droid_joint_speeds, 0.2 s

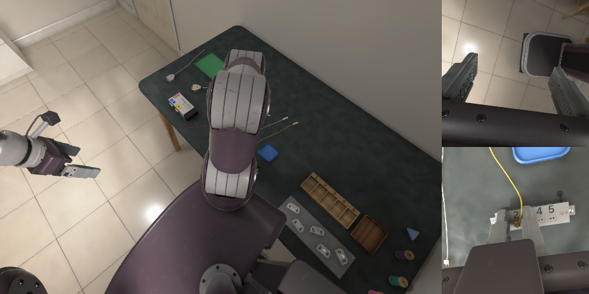R joints 63 25 79 95 21 -38 20, 117 -406 29, -7 -35 -93, -98 19 0, 20. L joints -17 33 -6 110 30 46 83, 422 -7 313, -9 -35 -93, -100 6 7, 94. Torso joints 791. Camera -21 -52 866, 27 -36 -90, -80 -60 0

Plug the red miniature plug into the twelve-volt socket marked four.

[0.00, 0.27, -0.24, 0.11, -0.06, -0.13, 0.07, 0.79, 0.00, 0.02, 0.02, 0.00, 0.02, -0.04, -0.03, 0.00, 0.015]
